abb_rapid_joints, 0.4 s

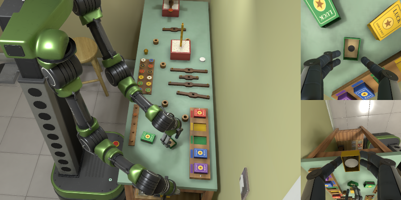R joints 40 12 95 35 -82 148, 497 -457 836, 0 25 -97, -100 0 0, 38, tips 0 -28 145, 12 28 146, -12 28 146. L joints -48 33 59 -40 -93 -89, 520 -160 805, 0 0 -100, 72 70 0, 49, tips 0 33 145, 12 -33 146, -12 -33 147. Torso joints 610. Base. Camera 477 -1094 2259, -4 63 -77, 100 7 0
T_ROB_R: MoveAbsJ [40.2,11.6,95.1,34.7,-82.0,148.0], vmax, fine, tool0;
T_ROB_R: g_MoveTo 38.4;
T_ROB_R: Set_thumb [0.0,-27.8,145.4];
T_ROB_R: Set_index [11.5,27.6,145.7];
T_ROB_R: Set_middle [-11.5,27.7,146.0];
T_ROB_L: MoveAbsJ [-47.9,32.6,59.3,-40.1,-92.5,-89.3], vmax, fine, tool0;
T_ROB_L: g_MoveTo 48.9;
T_ROB_L: Set_thumb [0.0,33.4,145.1];
T_ROB_L: Set_index [11.5,-32.6,146.4];
T_ROB_L: Set_middle [-11.5,-32.5,146.7];
Set_torso [609.6];
Set_base [0.0,0.0,0.0];

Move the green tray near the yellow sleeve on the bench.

T_ROB_R: g_MoveTo 23.7;
T_ROB_R: Set_thumb [0.0,-18.2,142.9];
T_ROB_R: Set_index [11.5,19.4,143.6];
T_ROB_R: Set_middle [-11.5,20.8,144.5];
T_ROB_L: MoveAbsJ [-47.8,31.9,61.2,-40.3,-92.9,-91.5], vmax, fine, tool0;
T_ROB_L: g_MoveTo 53.6;
T_ROB_L: Set_thumb [0.0,38.9,145.1];
T_ROB_L: Set_index [11.5,-37.7,146.4];
T_ROB_L: Set_middle [-11.5,-37.7,146.7];
